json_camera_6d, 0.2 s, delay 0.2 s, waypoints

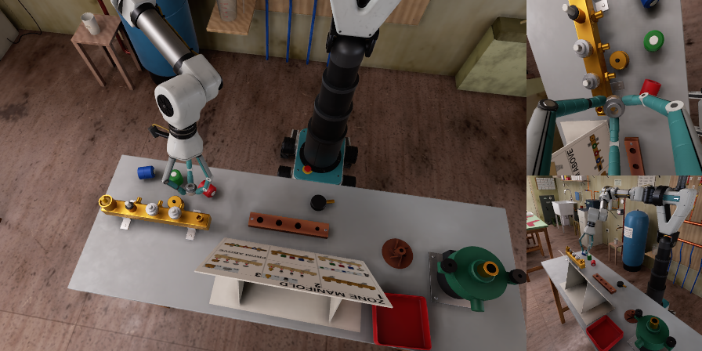R -195 33 886, -9 65 75, 77 -43 46, 27, tips 0 -19 198, 17 10 199, -18 11 199. Base. Camera 947, -2 -45 -89
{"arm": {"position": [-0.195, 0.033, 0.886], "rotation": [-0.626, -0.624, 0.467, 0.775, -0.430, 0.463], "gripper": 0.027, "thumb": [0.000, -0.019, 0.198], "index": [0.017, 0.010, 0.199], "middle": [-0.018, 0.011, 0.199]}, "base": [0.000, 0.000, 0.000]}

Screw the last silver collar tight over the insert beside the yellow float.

{"arm": {"position": [-0.297, 0.042, 0.872], "rotation": [-0.835, -0.485, 0.259, 0.547, -0.684, 0.483], "gripper": 0.012, "thumb": [0.000, -0.003, 0.194], "index": [-0.006, -0.002, 0.190], "middle": [0.005, -0.003, 0.190]}, "base": [0.000, 0.001, 0.000]}
